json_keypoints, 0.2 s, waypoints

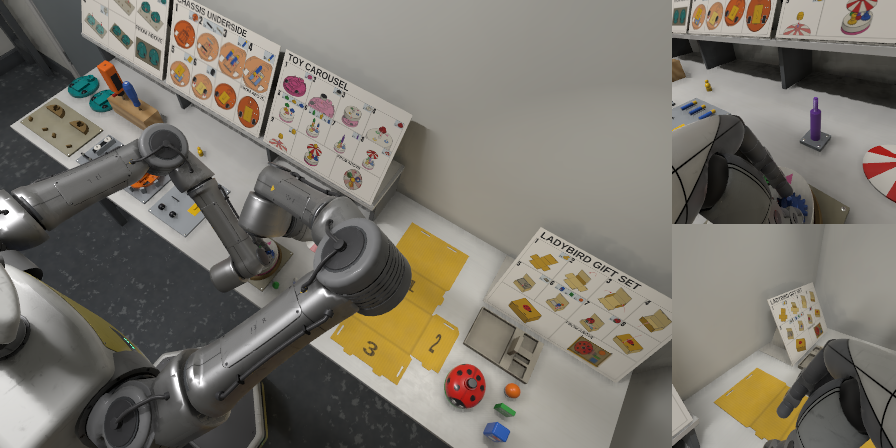R 604 -201 1144, 48 12 -87, 30 -95 3, 12, tips 15 31 134, 16 71 136, 7 47 80, -11 44 71. L 534 -25 872, 38 -27 -88, -58 -82 0, 3, tips 16 -37 134, 17 -65 135, 7 -49 68, -11 -46 60. Base. Camera 201 -449 2015, 41 24 -88, 57 -82 4
{"right": {"points": [546.8, -215.8, 1248.2, 599.6, -185.7, 1143.5, 609.1, -216.4, 1144.4], "thumb": [15.2, 30.5, 134.4], "index": [16.5, 71.0, 135.5], "middle": [7.0, 46.6, 79.9], "ring": [-10.6, 43.8, 71.1]}, "left": {"points": [488.3, 8.0, 978.0, 527.5, -34.4, 872.2, 541.1, -15.2, 872.1], "thumb": [16.4, -37.5, 134.1], "index": [16.7, -65.3, 135.5], "middle": [7.0, -49.0, 67.9], "ring": [-10.8, -46.3, 60.3]}, "base": [0.0, 0.0, 0.000]}

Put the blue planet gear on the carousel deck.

{"right": {"points": [547.2, -215.5, 1248.3, 599.8, -185.5, 1143.4, 609.1, -215.9, 1144.3], "thumb": [15.3, 29.9, 134.4], "index": [16.4, 70.3, 135.5], "middle": [6.9, 46.6, 79.8], "ring": [-10.6, 43.9, 70.4]}, "left": {"points": [488.5, 7.9, 974.1, 528.4, -33.2, 868.2, 540.2, -16.5, 868.1], "thumb": [17.4, -46.5, 131.5], "index": [17.9, -57.4, 133.2], "middle": [6.9, -47.7, 68.3], "ring": [-10.8, -45.4, 61.0]}, "base": [-0.1, 0.7, 0.000]}
